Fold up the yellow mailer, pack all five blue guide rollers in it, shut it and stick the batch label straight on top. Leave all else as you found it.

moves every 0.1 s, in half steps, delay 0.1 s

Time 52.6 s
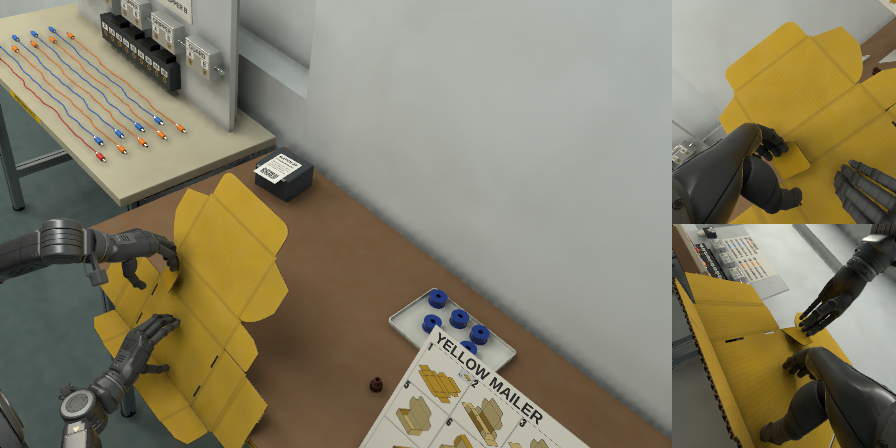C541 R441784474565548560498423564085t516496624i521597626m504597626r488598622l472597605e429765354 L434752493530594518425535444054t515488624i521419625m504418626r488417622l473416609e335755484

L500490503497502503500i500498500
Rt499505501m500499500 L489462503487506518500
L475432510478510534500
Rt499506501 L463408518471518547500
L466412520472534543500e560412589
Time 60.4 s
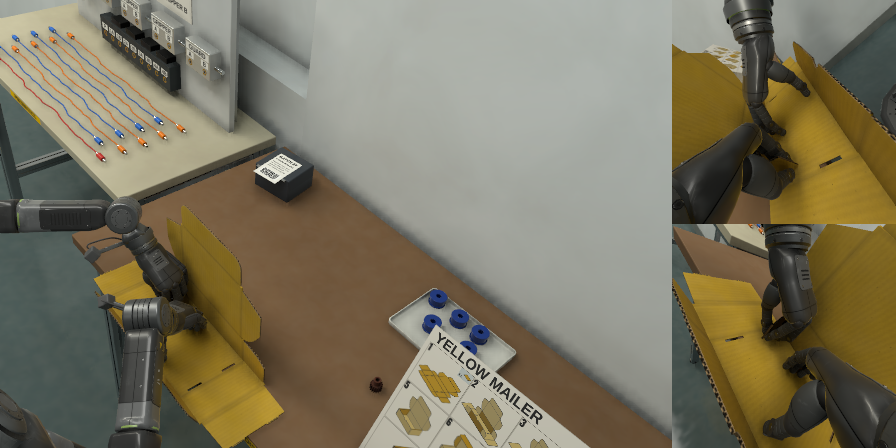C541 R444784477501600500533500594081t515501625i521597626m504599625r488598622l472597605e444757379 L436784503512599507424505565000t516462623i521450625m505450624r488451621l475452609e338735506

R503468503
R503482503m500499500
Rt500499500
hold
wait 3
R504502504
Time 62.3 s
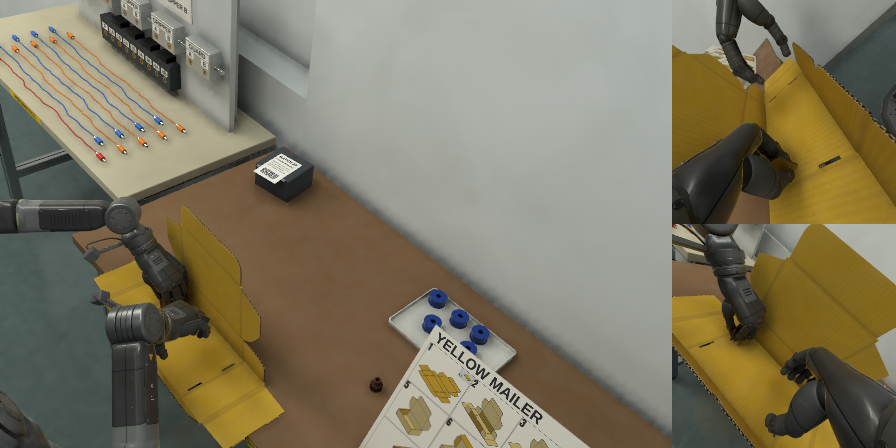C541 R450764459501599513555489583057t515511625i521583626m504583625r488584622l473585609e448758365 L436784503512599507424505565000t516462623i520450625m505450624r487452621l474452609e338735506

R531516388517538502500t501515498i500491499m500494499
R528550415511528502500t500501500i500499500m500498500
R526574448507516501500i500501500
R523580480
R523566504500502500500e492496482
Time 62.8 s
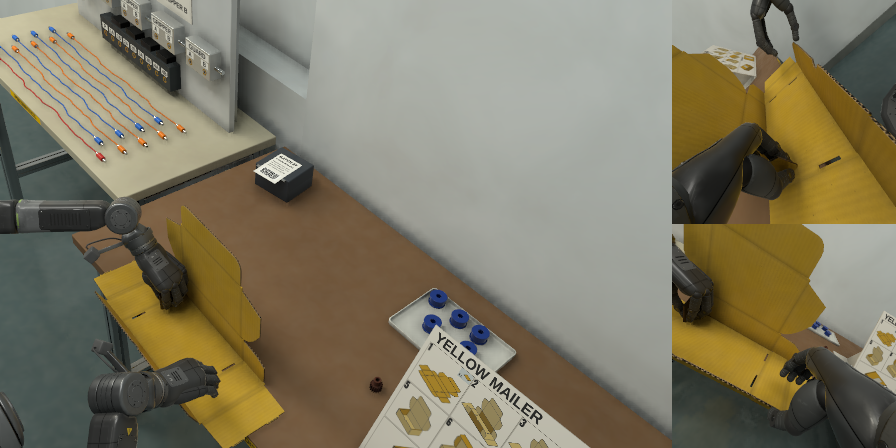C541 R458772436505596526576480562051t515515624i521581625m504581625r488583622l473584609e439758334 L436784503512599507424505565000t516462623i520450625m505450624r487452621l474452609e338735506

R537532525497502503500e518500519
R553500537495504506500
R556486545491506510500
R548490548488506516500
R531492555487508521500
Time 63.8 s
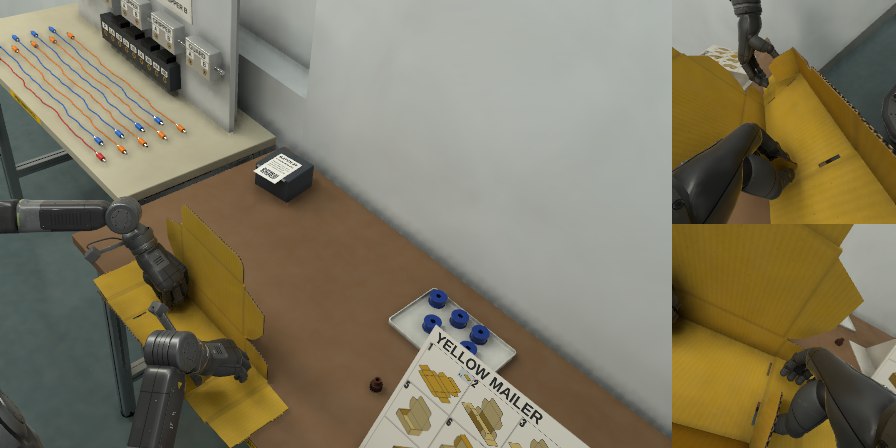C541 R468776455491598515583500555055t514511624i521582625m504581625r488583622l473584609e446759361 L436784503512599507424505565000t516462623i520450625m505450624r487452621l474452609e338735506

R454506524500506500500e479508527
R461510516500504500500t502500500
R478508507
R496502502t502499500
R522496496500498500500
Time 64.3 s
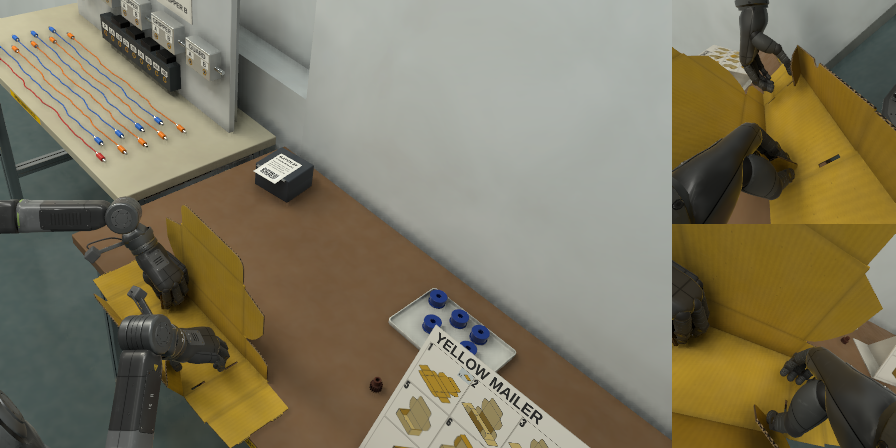C541 R458777460491599515586500551053t515514624i521582625m504581625r488583622l473584609e441761367 L436784503512599507424505565000t516462623i520450625m505450624r487452621l474452609e339735506

R545492489500496500500t501498500
R558496474500494500500
R556502465500492500500
R537504474t499499500
R514500491
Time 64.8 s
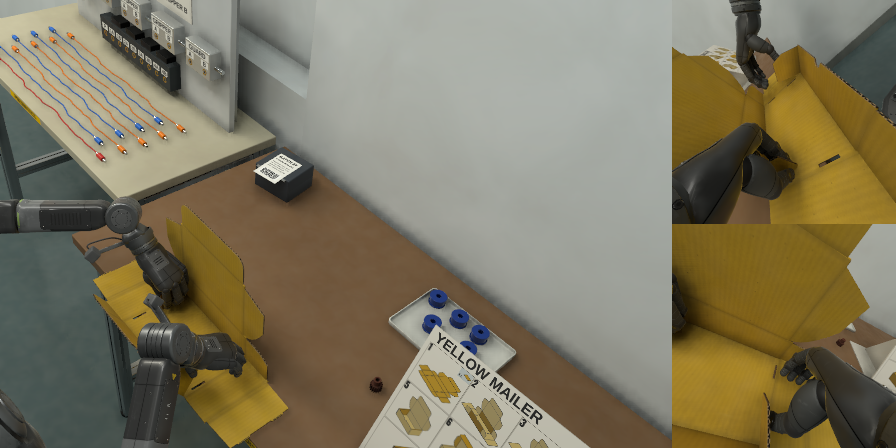C541 R468776455491599514584500555054t516512624i521582625m504581625r488583622l473584609e446759362 L436784503512599507424505565000t516462623i520450625m505450624r487452621l474452609e339735506

Rt499500500
hold
hold
hold
R500502503
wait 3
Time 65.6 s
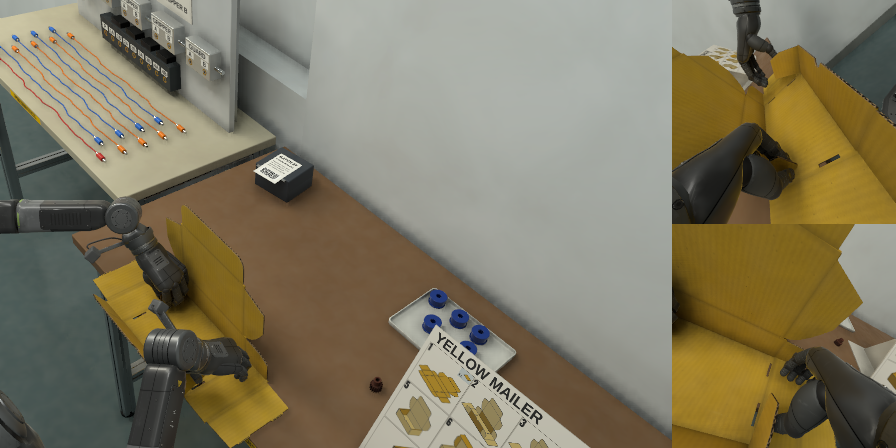C541 R469776454491599514583500555054t515512624i521582625m504581625r488583622l473584609e447759360 L436784503512599507424505565000t516462623i520450625m505450624r487452621l474452609e338735506

R541510470506484508500
R578516441512470514500
R597514434518466516500
R593508457519468515500
R585504493513480509500
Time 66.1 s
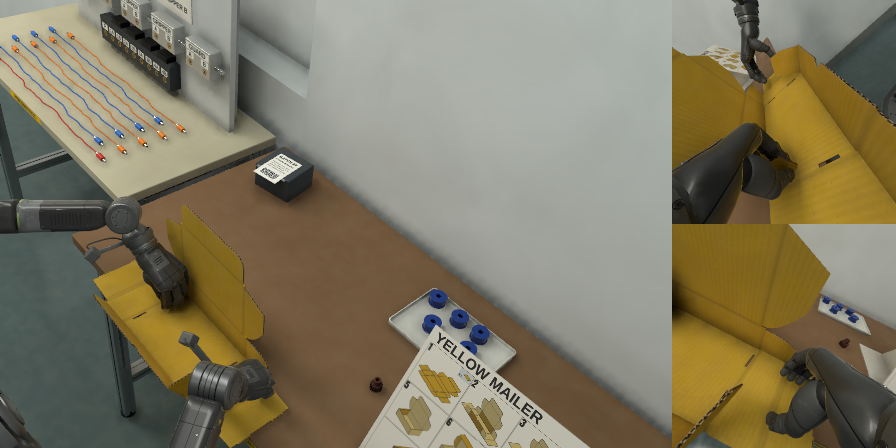C541 R483779444478596520570502571054t515512624i521582625m504581625r488583622l473584609e454753346 L436784503512599507424505565000t516462623i520450625m505450624r487452621l474452609e338735506

R571502526
R535502551
R499502558
R470502543
R454500521
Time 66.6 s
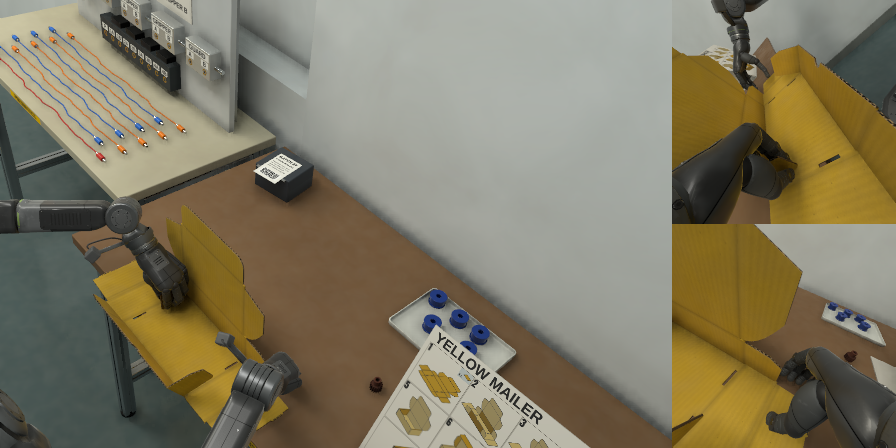C541 R492779452474594522566501575054t515512624i521582625m504581625r488583622l473584609e460750351 L436784503512599507424505565000t516462623i520450625m505450624r487452621l474452609e338735506

R453500498497498497500
R457498485495496493500
R450494484491496489500
R437486492486496485500
R430482509485494484500i501498500
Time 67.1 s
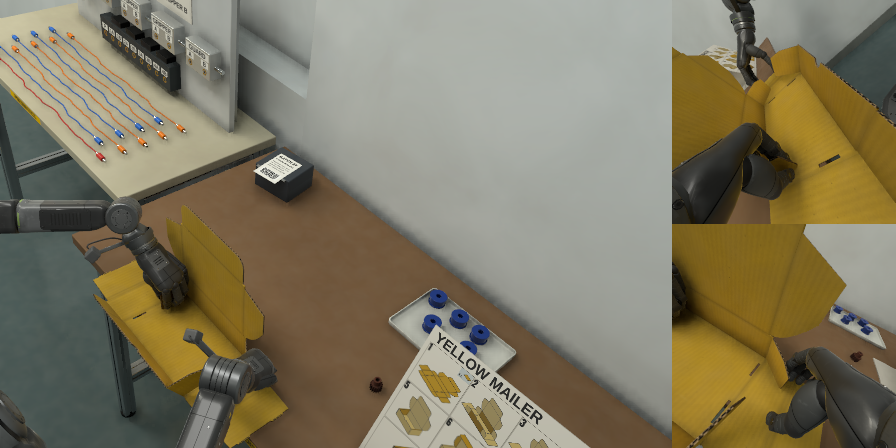C541 R480778450480596517564500576055t515512624i521583625m504581625r488583622l473584609e457752349 L436784503512599507424505565000t516462623i520450625m505450624r487452621l474452609e338735506

R432482525485494481500
R445488540486494482500i501498500
R457496548489496482500i501498500
R472504552497504479500i501498500e487510550
R479508554510512474500
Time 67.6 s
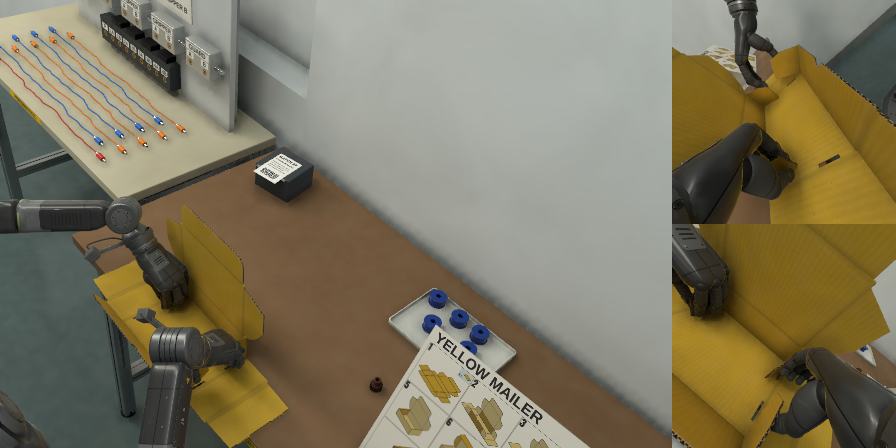C541 R466776457496600507562497579054t515512624i521581625m504581625r488583622l473584609e453755359 L436784503512599507424505565000t516462623i520450625m505450624r487452621l474452609e338735506

R490510550523514472500
R497514545528514472500i500501500
R503514535526510475500
R504510525520508481500i500502500
R506506514514504488500m500501500
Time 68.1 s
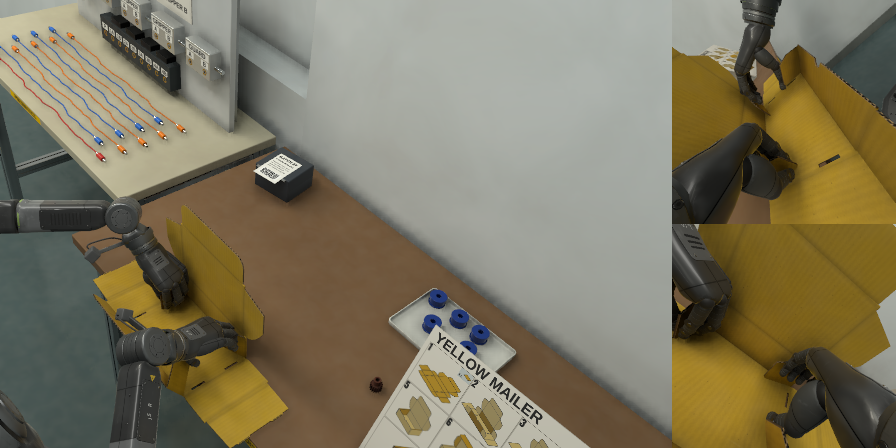C541 R464778468521595525566468568053t515512624i522581625m504581625r488583622l473584609e444760363 L436784503512599507424505565000t516462623i520450625m505450624r487452621l474452609e339735506

R505502507504500496500m500502500
R501482493492496509500
R500460479477492522500i499500500
R505434459465486533500m500502500
R509426449460482539500e574456532
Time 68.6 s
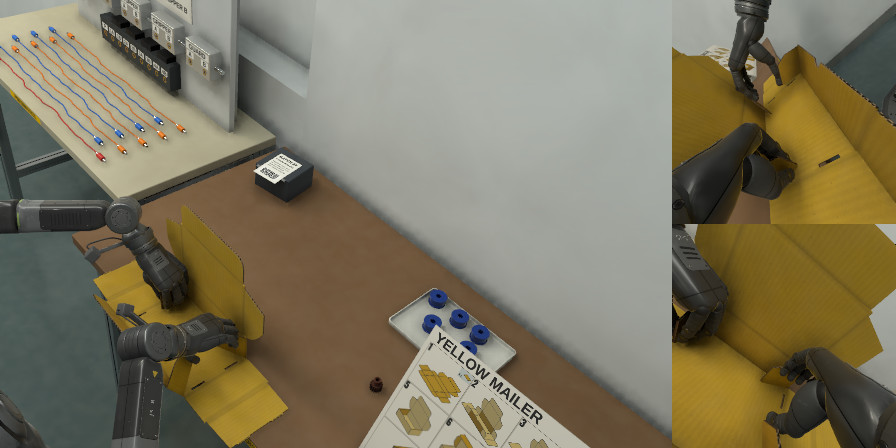C541 R464773466514597520566476571054t515512624i521581625m504582625r488583622l473584609e445760364 L436784503512599507424505565000t516462623i520450625m505450624r487452621l474452609e339735506

R507446463472486528500m500499500
R503478484486492512500m500499500
hold
R501498501
R506498497500496500500t500503500i500497500m500497500r500497500l500498500 L496524502
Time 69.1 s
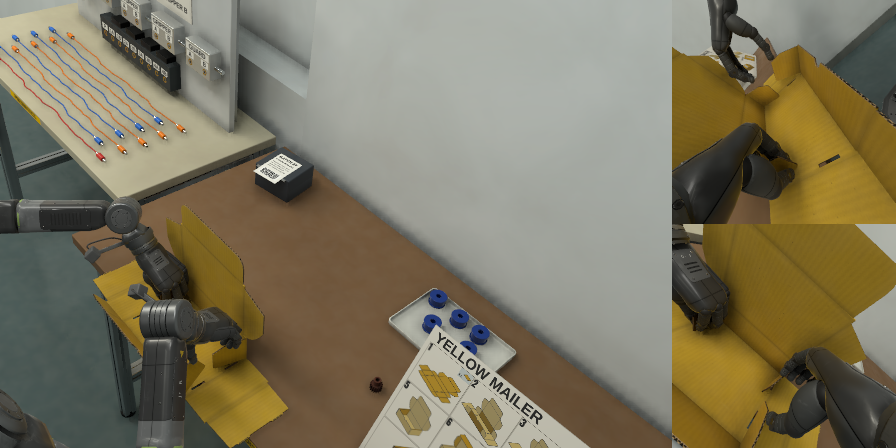C541 R464764459498600504562498578054t515512624i521581625m504582625r488583622l473584609e455753368 L436784503512599507424505565000t516462623i520450625m505450624r487452621l474452609e338735506

R518496471504474496500t500508500i500492500m500492500r500492500l500492500 L499516501500500503500
R534496439508450488500t500512500i500488500m500488500r500488500l500489500 L501508501500500500500
R544508418516438488500t500511500i500489500m500489500r500488500l500489500 L503500500
R545522417522438490500t500504500i500498500m500499500r500494500l500495500 L503496500e500492506
R543532426527444494500t501516496i500492498m500496498r500497500l500497500 L503494500
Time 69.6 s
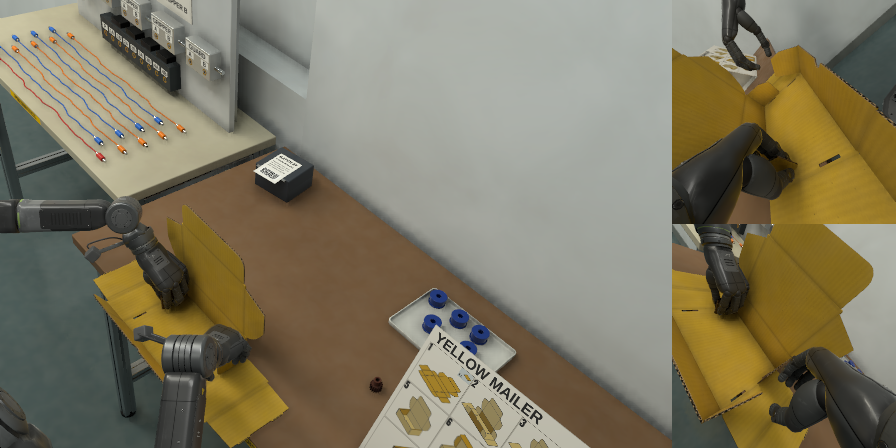C541 R472765447502599512531488594030t515524624i521569625m504569625r488570622l473572609e461749349 L436784503512599507424505565000t516461623i520449626m505450624r487452621l474452609e338735506

R540536434527450497500t500502500i500498500m500498500
R539538441525456499500t501506498i500495499m500497499 L497504500
R537536444525464499500t499495502i500502501m500501501 L497508500
R533534449526468502500m500500501e487484464 L497512500
R527534452528470501500e460532488 L494514500
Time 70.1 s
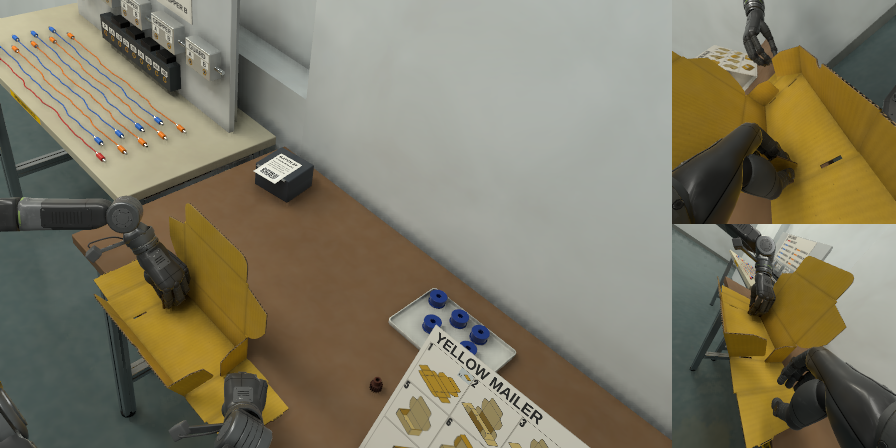C541 R482774432495594534491466594023t515529624i521566625m504568625r488568622l473570609e465733321 L437784503512599507424505565000t516461623i520449626m505450624r488452621l473452609e338734506

R520538451538472505500m500499500e428576511 L493520502500500503500
R514546445549474509500t500499500e418590531 L492524503499498504500
R506554460557482514500
R499560486559490515500 L492524503
R484542521542496511500
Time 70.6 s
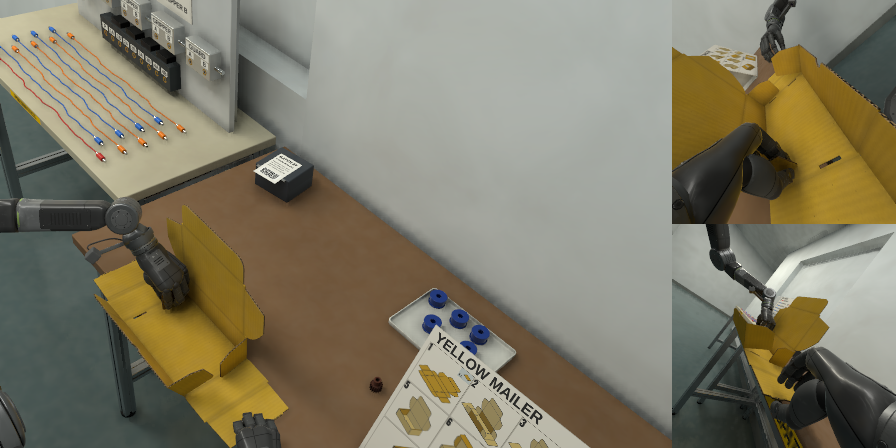C541 R486785420479572566479431569026t515526625i521567625m504567625r488568622l473570609e449748324 L437784503513599507423505564000t516461623i520449626m505450624r488452621l474452609e338735506

R474512547
R478480542
R491456522496498499500
R497436519489490498500
R496422529483482495500e554464484
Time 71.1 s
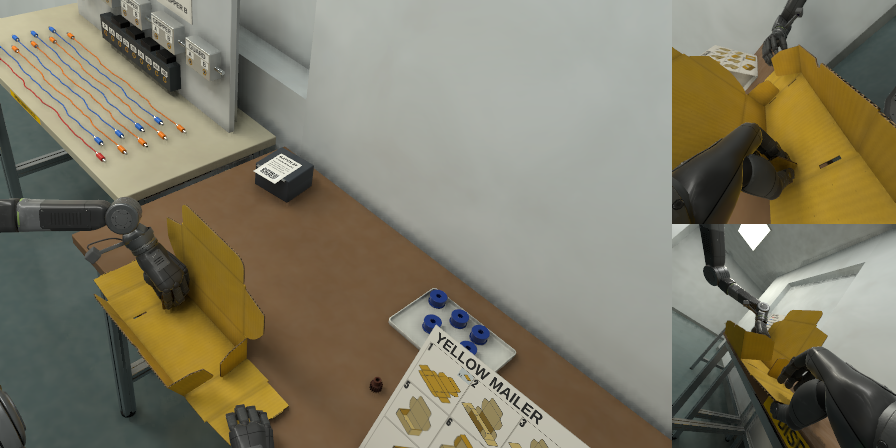C541 R482783427476563573480423560026t515526625i521567625m504567625r488568622l473570609e444755332 L437784503513599507424505564000t516461623i520449626m505450624r488452621l474452609e338735506

R490414544478474491500
R484414553475472489500t500502500
R476420562475470489500t500503499 L492526500
R468432565478472488500t500504499
R462444563484478491500t500505499 L492528500
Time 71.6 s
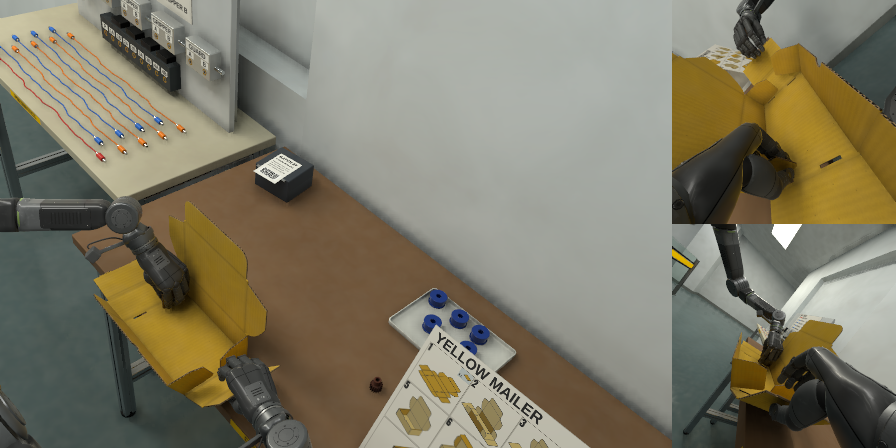C541 R477763438467579552458439567028t515524625i521567625m504567625r488568622l473570609e461744335 L437784503513599507423505564000t516461623i520449626m505450624r488452621l474452609e338735506

R460458553491488495500t500504499
R480480525497496497500t500504499
R505504494
R533538457497500497500
R552564431494500497500t500502500
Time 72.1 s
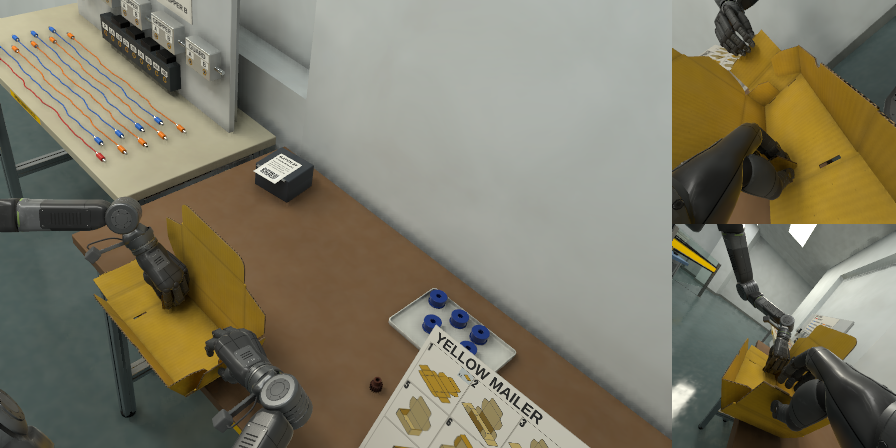C541 R472757444467583544450445567025t515527624i521567625m504567625r488568622l473570609e467742343 L437784503513599507423505564000t516461623i520449626m505450624r488452621l474452609e338735506

R561556423
R563530425499500499500e507480468
R571510424497500497500t500499500
R579512418494500497500t500498501
R547540454
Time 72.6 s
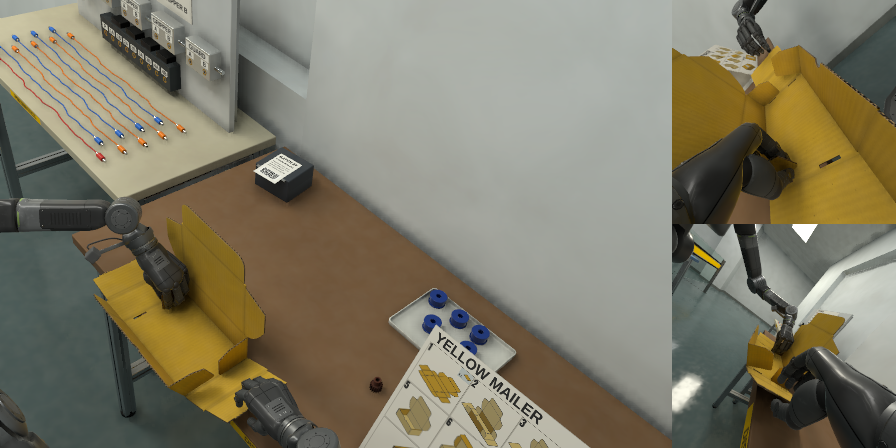C541 R490767424469585542449448568024t515528624i521567625m504567625r488568622l473570609e468738335 L437784503513599507423505564000t516461623i520449626m505450624r488452621l474452609e338735506

R504568498
R485558519499498499500
R492524512
hold
hold
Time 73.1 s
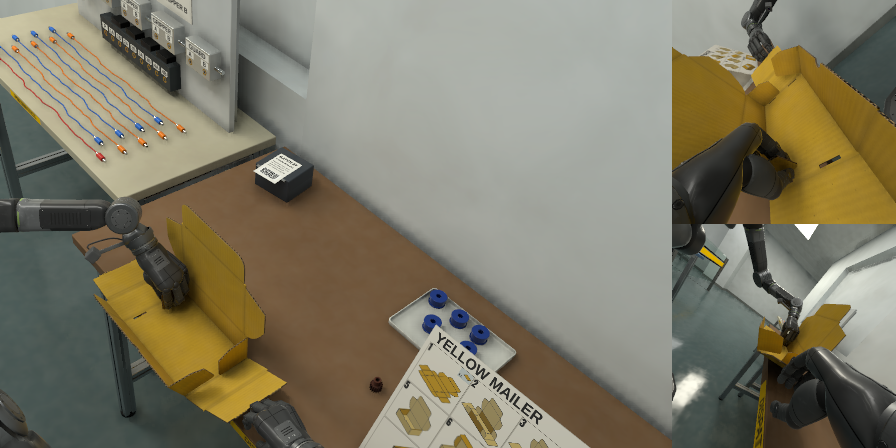C541 R492778421469586541448449568025t515527625i521567625m504567625r488568622l473570609e467740337 L437784503513599507423505564000t516461623i520449626m505450624r488452621l474452609e338735506

hold
hold
R499498504
R499496504
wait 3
R486476525492522509500t500495500i500504500m500504500r500504500l500504500
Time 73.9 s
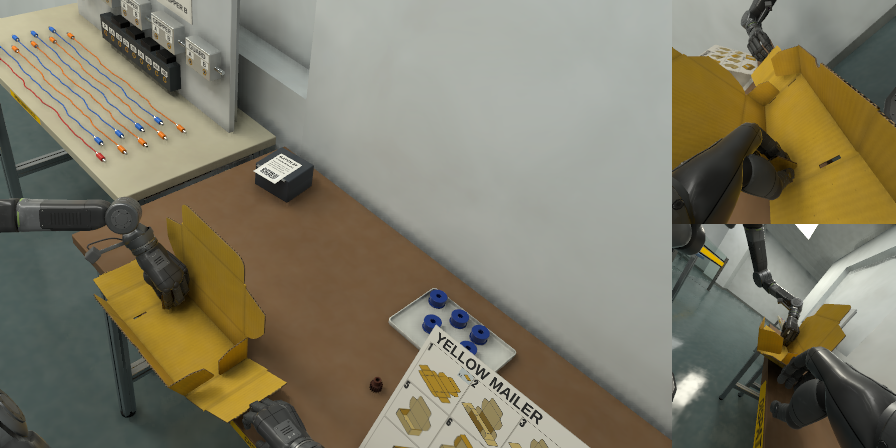C541 R492778421469586541448449569025t515527625i521567625m504567625r488568622l473570609e467739337 L437784503513599507423505564000t516461623i520449626m505450624r488452621l474452609e338735506

R470456545485544519500t500490500i500510500m500510500r500510500l500510500
R449450548484556521500t500485500i500515500m500511500r500514500l500514500e474488433
R433460545485558519500t500487500i500520500m500515501r500513500
R430474542489552512500i500518500m500514500
R440480537494544503500i501511499m500507500r500503500l500503500
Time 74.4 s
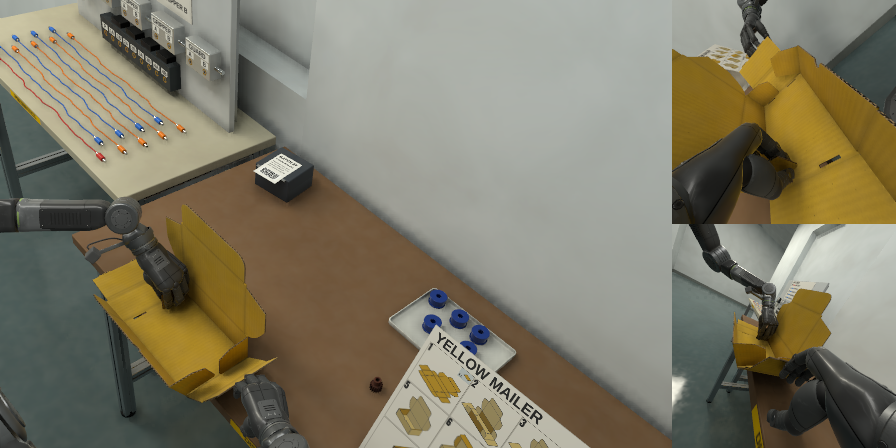C541 R483769429473587542483453587052t515513625i521581625m504579625r488582622l472584610e463737325 L436784503513599507423505564000t516461623i520449626m505450624r488452621l474452609e338735506

R442486534497540500500m500501500
R442488528499538501500e482500478
R443492519500536500500i501500500e454534488
R444496511500534500500i500498500
R447498508497536500500i500497501
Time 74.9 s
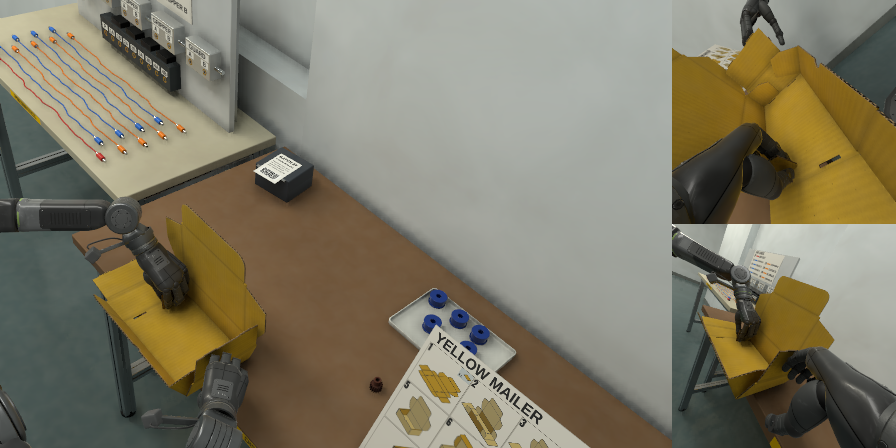C541 R468765436487588546516456588063t515509625i521591625m504585625r488585622l472587610e457737317 L436784503513599507423505564000t516461623i520449626m505450624r488452621l474452609e338735506

R450500514496542496500i501496501
R453506519494548492500
R454508524492552490500i501497500
R455510529488550486500i501497500e332562599
R458512535484544482500e372536594
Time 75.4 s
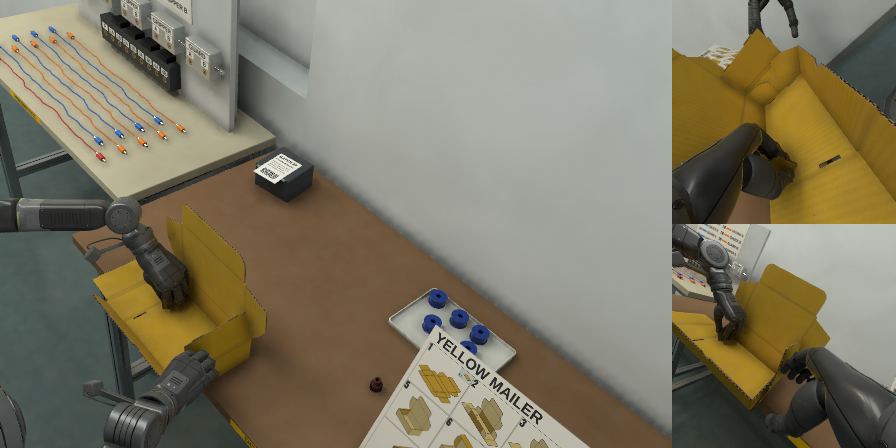C541 R456765439510589546546456577061t515509625i521586625m504585625r488585622l472587610e421760328 L436784503513599507423505564000t516461623i520449626m505450624r488452621l474452609e338735506

R467512537481530483500e430520577
R481514536479518487500e478514566
R502514540481510491500i502499500e522512560
R519516544483506492500e551510554
R529520545484502497500i502501500e568506547
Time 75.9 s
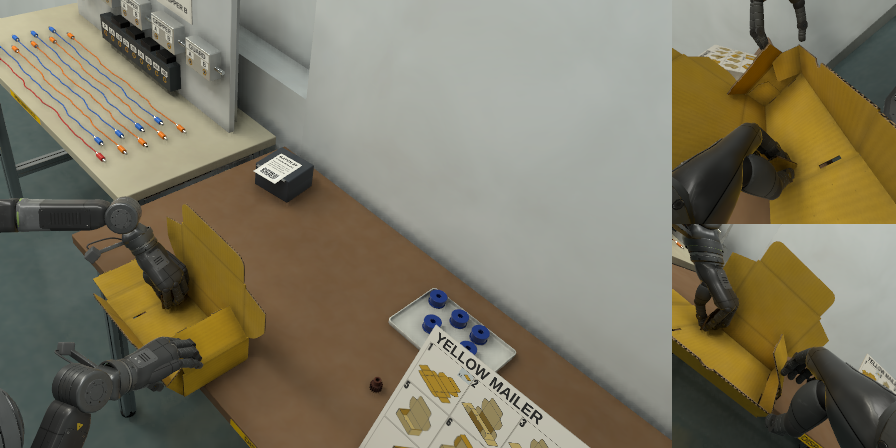C541 R451766446533590529560457568059t515509625i520583625m504585625r488585622l472587610e405766346 L436784503513599507423505564000t516461623i520449626m505450624r488452621l473452609e338735506

R532524539486498498500e571502537
R524530530486496498500t503503500i501500500m500499500e562500521
R516534518487490499500t506509500i500497500m500498499e551496500
R514536502489468503500t507515500i500494500m500497499e556490465
R517534491490446508500t508515501m500497500e584476430
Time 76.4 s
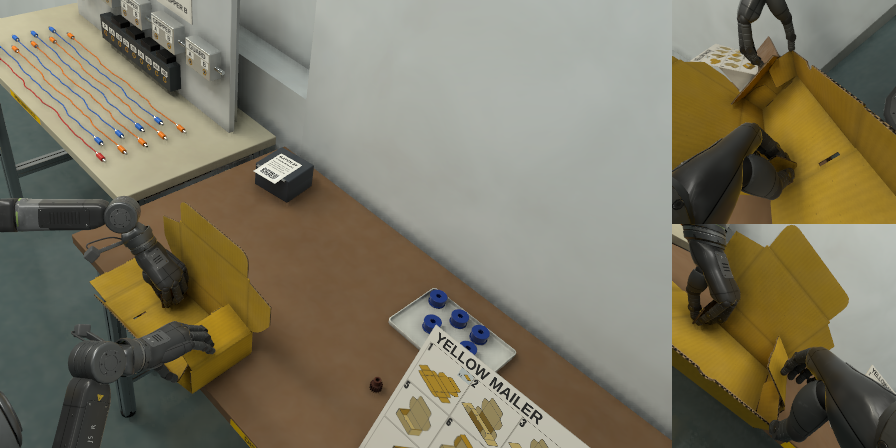C541 R455766453536591520557462573062t507506623i520583625m504584625r488585622l472587610e420767356 L436784504513599507423505564000t516461623i520449626m505451624r488453620l473452609e338735506

R523532486491434510500t507507501i501493500r500492500l500492500
R528520487492428512500t503499501i501492500m500496500r500489500l500489500
R528508490493428510500m500497500r500489500l500490499
R528508493496430510500t500498500
R530510500498432511500t500495500i500503500m500502500r500507500l500507500
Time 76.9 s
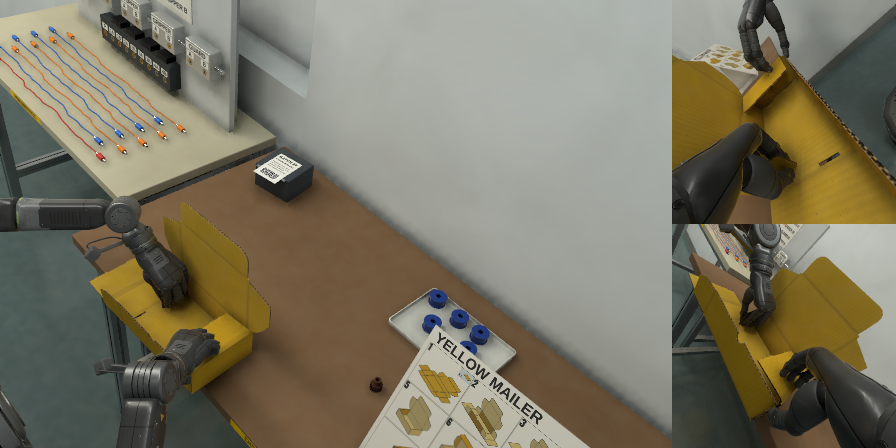C541 R459769452516595528511470595046t515517624i521579625m504579625r488575622l472576609e450755341 L436784504512599507423505564000t517461623i520449626m505451624r488453620l473452609e338735506

R534512504499438513500t500492500i500508500m500507501r500512500l500510500e579436502
R536514508499442513500i500509500m500508501e542470528
R536516517499438513500i500505500m500507501l500504500e531488558
R537516525499430513500i499500500m500503501l500503500e532490590
R527510521499446510500i500498500
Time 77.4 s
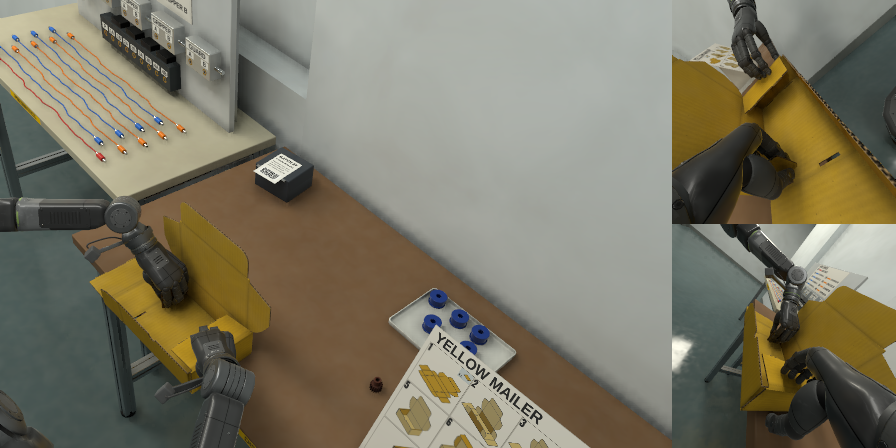C541 R465771453491595530462468587062t515509624i521586625m504587625r488584622l472585609e468741344 L436784504513599507423505564000t516461623i520449626m505451624r488453620l473452609e338735506

R512504511500472506500m499498501
Rm499497501
hold
R503504500t500502500m500500501r500499500l500499500
R505504507497498500500t500508500m500500499r500493500l500493500
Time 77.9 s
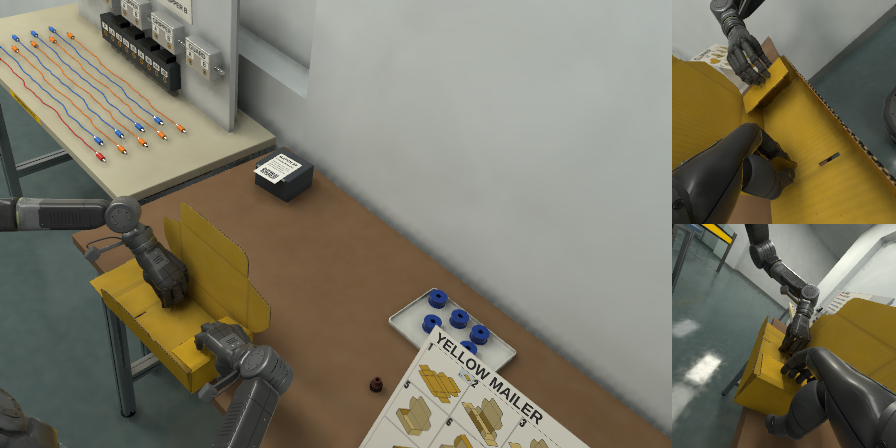C541 R467771456479594528443465575063t515509624i521585625m504588626r488585622l472587609e471740354 L436784504512599507423505564000t517461623i520449625m505451624r488454620l473452609e338735506

R505502518496494499500t500513500r500488500l500488500
R507502525494492497500t500512500r500488500l500488500
R508502526494492497500t500510500r500502500l500494500
R505510521488494492500t500502500i500496500m500497500r499503500l500507500
R502520515479496484500t500502499i500494500m500496500r499503500l500507500
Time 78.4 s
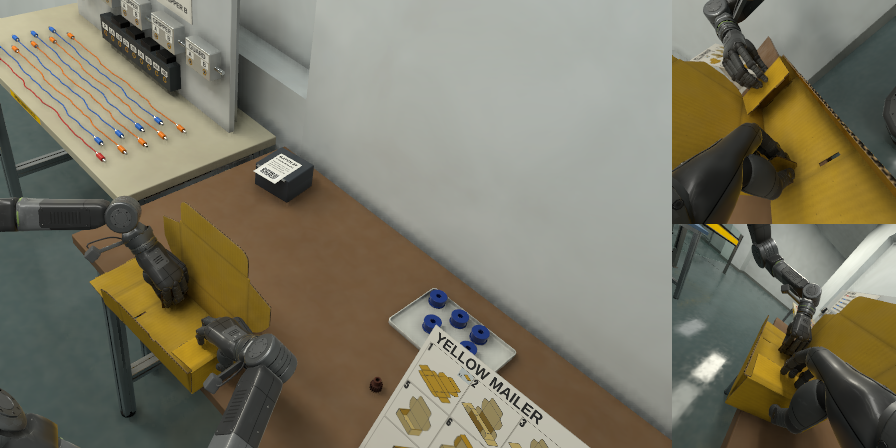C541 R468771460480595525439468573048t515522624i521584625m504588625r488576622l472573609e472739360 L436784504513599507423505564000t517461623i520449625m505451624r488454620l473452609e338735506

R499524510474498482500t500502499i500494500m500495500r500499500
R499526507474500482500t500503499i500495500l500499500
R499524504479500484500t500503500m500497500r500499500l500498500
R500520503485498487500r500499500l500498500
R501512501491500492500t501503500i500497500m500498500l500498500
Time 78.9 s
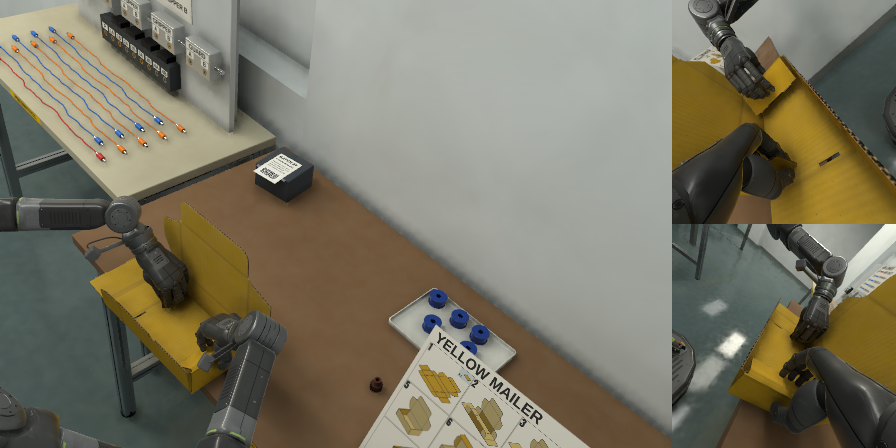C541 R468777462494600506435491576040t515525623i521578625m504583625r488579622l472579609e474736368 L436784504512599507423505564000t517461623i520449625m505451624r488454620l473452609e338735506

Rt501504500m500498500r500499500
Rr500499500l500498500
Rt501505499i500497500m500498500
Rt501506499i499496500m500498500r500499500l500498500
R501502499t501508499i499495500m500498500
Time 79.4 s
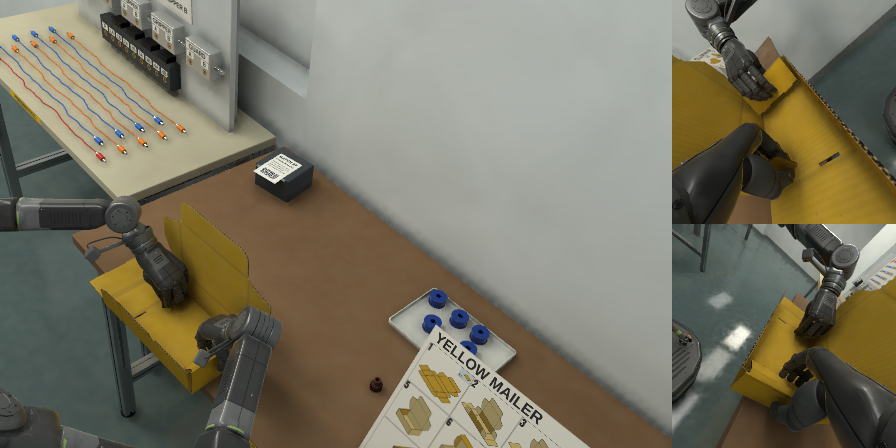C541 R468778462498600503435497576037t515526624i521577625m504580625r488578622l472576609e474735370 L436784504512599507423505564000t517461623i520449625m505451624r488454620l473452609e338735506

R501502496t501509498i500494499m500498500r500498500
R503500494t501510498i500493499m500497500l500499500
R504498496t502511498i500492499m500497500r500498500l500498500
R504498496t502511498i500492499m500497500r500498500
R504498496t502511497i500492499m500497500r500498499l500498500
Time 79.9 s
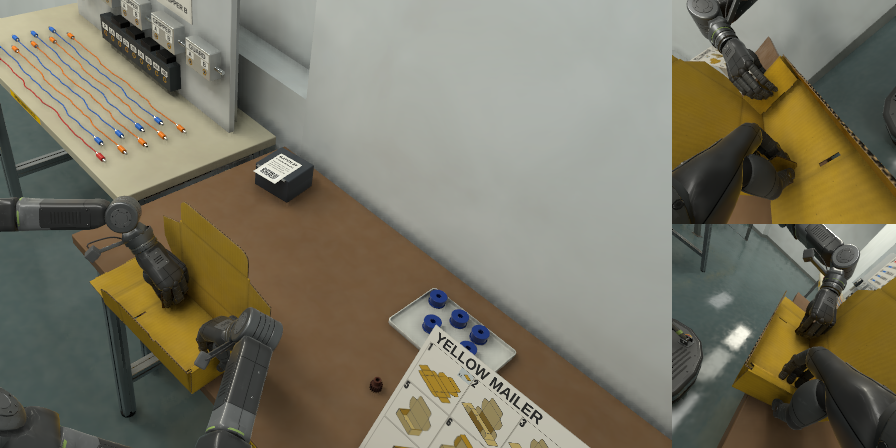C541 R468778461498600502435497576029t515530623i521573625m504576625r488576622l472574609e474735369 L436784504512599507423505564000t517461623i520449625m505451624r488454620l473452609e338735506

R504498496t502512496i500491498m500496499r500497499l500497500
R506498497t502512496i499490498m500496499
Rt502512496i499490498m500496499l500497500
Rt502512496r500499500
Rt501513496i500492498m500497500r500499500
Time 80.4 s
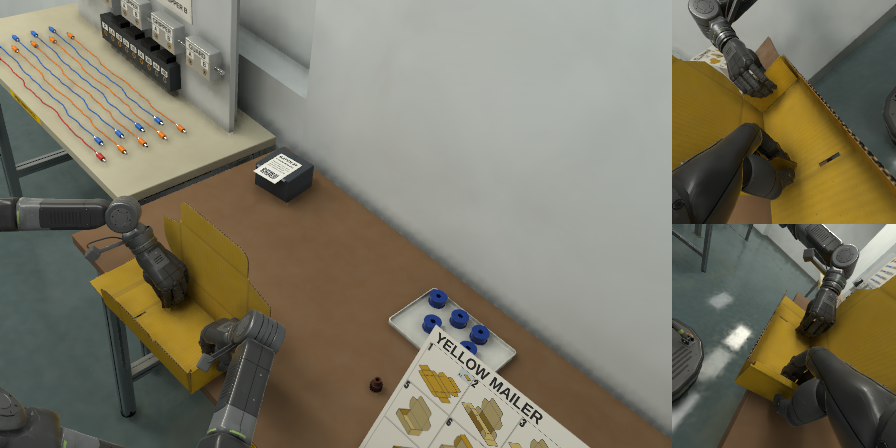C541 R469778460498600502435497576017t515537622i521567625m504571624r488573621l472571609e475735368 L436784504512599507423505564000t517461623i520449625m505451624r488454620l473452609e338735506

Rt501514495i500492498r500498500l500498500
Rt502515495i500491498m500497500
Rt502516494i500491498m500497500r500498500l500498500
Rt502517493i500491497m500497499l500498500
Rt502519492i500490497m500497499r500498500l500497500
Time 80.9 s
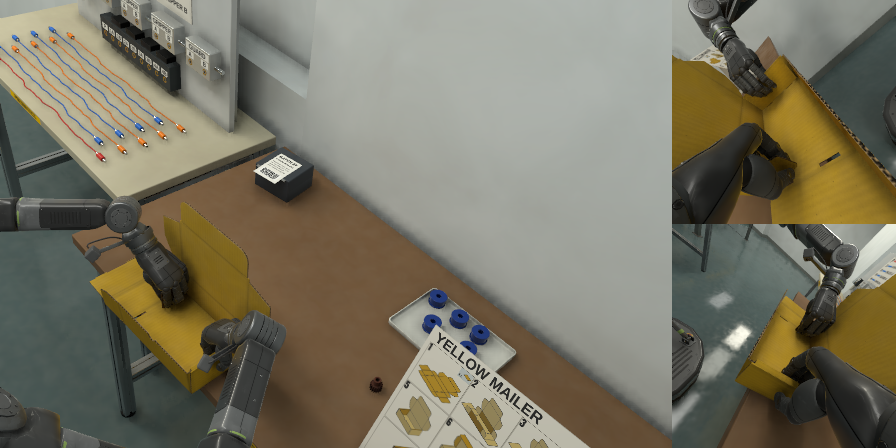C541 R470778460498600502435497576010t515540622i521563624m504567624r488571621l472568609e475735368 L436784504512599507423505564000t517461623i520450625m505451624r488454620l473452609e338734506

Rt502519492i499490497m500497499r500498500
Rt502520491r500498500
Rt502521491i499489497m500497500r500498500l501498500
R496496504t502522490r500498500l501497499
Rt503523489i500489496m501497499r500498500
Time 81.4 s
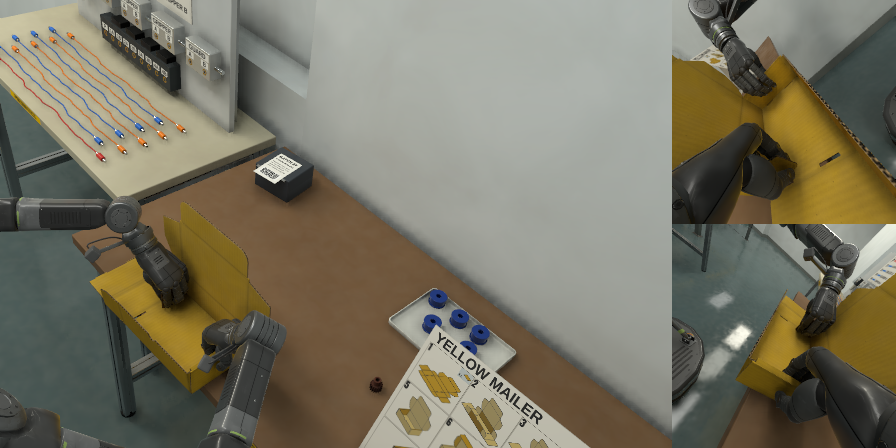C541 R470778460498600502435497576005t515541622i520560624m504563623r488567621l472565609e475735367 L436784504512599507423505564000t517462623i520450625m505451624r488454620l473452609e338734506

Rt503525488i500488495m501496498r500498500
Rt503526487i500487495r500497500l500499500
Rt503527487m500496499
Rt503527486i500486495r500497500
R497500506t503528485m500495498r500497499l500498500
R496506504
R496510504r500497499l500497500
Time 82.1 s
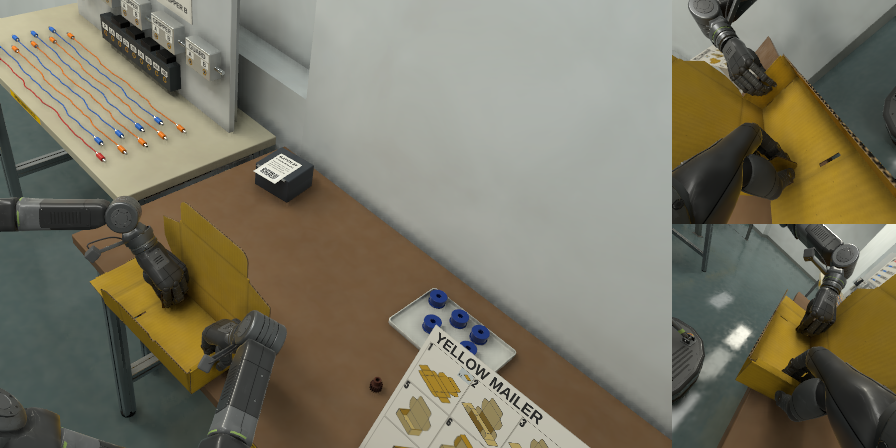C541 R470778460498600502435497576004t515542622i522560624m504562623r488564621l472565609e475735368 L436784504512599507423505564000t517462623i520450625m505451624r488454620l473452609e338734506

R496516504
R496522504
R496528504l500497499
R496532504t504529484i498485494m500496499
R496534504496500502500
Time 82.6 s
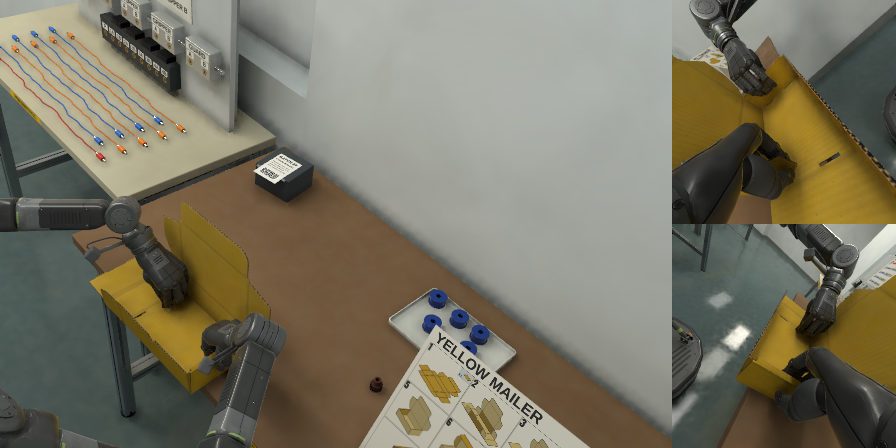C541 R470779460498600504435496576003t516542622i522559624m504562623r487563621l472564609e474736367 L436784504512599507423505564000t516461623i520450625m505451624r488454620l473452609e338734506

R496534504 L497524494499502504500
hold
hold
R494530503
R494534503
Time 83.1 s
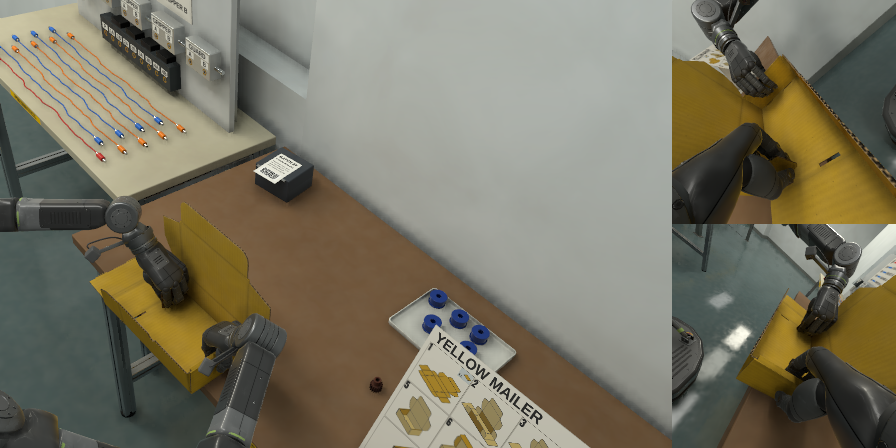C541 R470780460498600503434496575003t515542622i521559624m504561623r487563621l472564609e474736368 L436784504512599507423505564000t516461623i520450625m505451624r488454620l473452609e338734506

hold
R494530503
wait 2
R494530503
R494534503
R494534503
